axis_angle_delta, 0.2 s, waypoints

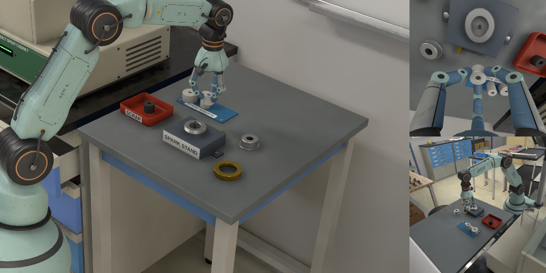R 503 -149 119, 0 0 -100, 22 97 1, 27, tips 0 -20 146, 18 11 146, -20 12 146. Base. Camera -867 -1190 1058, 67 51 -53, 64 -77 6

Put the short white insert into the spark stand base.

position: -4.5 -1.1 0.3; rotation: 0.04 0.04 1.00 3.5; gripper: 1.2; thumb: 0.0 1.3 -0.6; index: -1.6 -1.0 -0.9; middle: 1.6 -0.9 -0.8
base: 0.0 0.0 0.0
